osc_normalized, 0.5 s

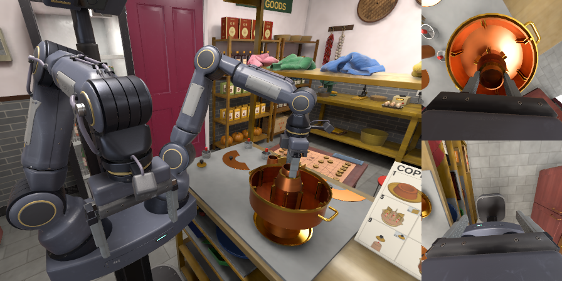R 375 -39 1172, 0 0 -100, 0 -100 0, 110. L 361 454 1106, 0 0 -100, 68 -73 0, 52. Base. Camera 664 -105 1458, -73 56 -40, 61 79 -1

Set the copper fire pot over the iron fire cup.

[0.000, 0.000, 0.000, 0.000, 0.000, 0.000, -1.00, 0.001, 0.002, -0.012, -0.001, -0.006, 0.003, 0.37, 0.000, 0.000, 0.000]
